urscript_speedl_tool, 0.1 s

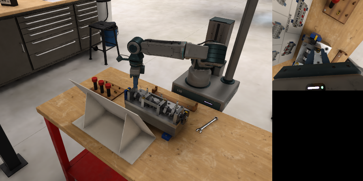R -1 609 912, -1 100 0, 13 0 99, 23. Base. Camera 783, 0 58 81, 100 0 0

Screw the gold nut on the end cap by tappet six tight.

speedl(in_tool([0.008, 0.001, -0.001, 0.02, 0.01, -1.90]), a=5)
rq_move(202)
set_base([0.000, 0.000, 0.00])
